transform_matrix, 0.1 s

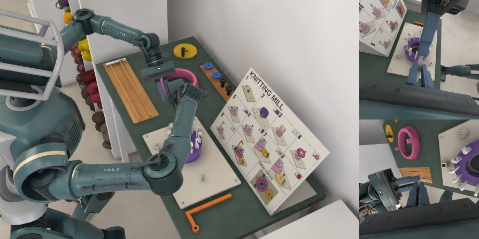R 475 35 203, -6 71 -71, 6 -70 -71, 4. L 470 71 176, 7 -70 -71, -100 -9 0, 11. Base. Camera 184 -861 1143, 23 63 -74, 94 -34 0
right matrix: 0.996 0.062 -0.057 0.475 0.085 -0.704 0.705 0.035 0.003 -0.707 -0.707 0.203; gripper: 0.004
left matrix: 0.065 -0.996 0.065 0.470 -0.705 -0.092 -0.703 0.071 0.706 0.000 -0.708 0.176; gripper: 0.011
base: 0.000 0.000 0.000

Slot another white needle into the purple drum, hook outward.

right matrix: 0.996 0.062 -0.057 0.475 0.084 -0.705 0.704 0.034 0.003 -0.706 -0.708 0.203; gripper: 0.000
left matrix: 0.065 -0.996 0.066 0.470 -0.705 -0.093 -0.704 0.072 0.707 -0.001 -0.708 0.176; gripper: 0.026
